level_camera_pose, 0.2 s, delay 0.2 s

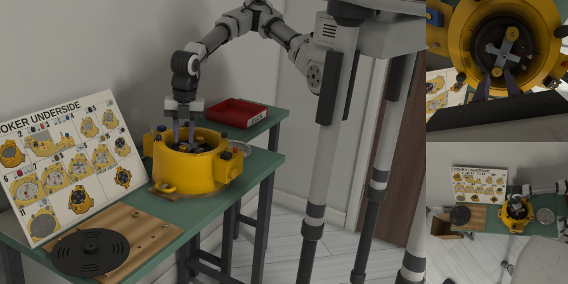R -64 537 1230, 0 100 0, 100 0 -1, 31. Base. Camera 1447, 2 41 91, 100 -4 0
R484634557500600500600500499031 B500500500

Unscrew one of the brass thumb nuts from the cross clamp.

R484640557500600500600500491000
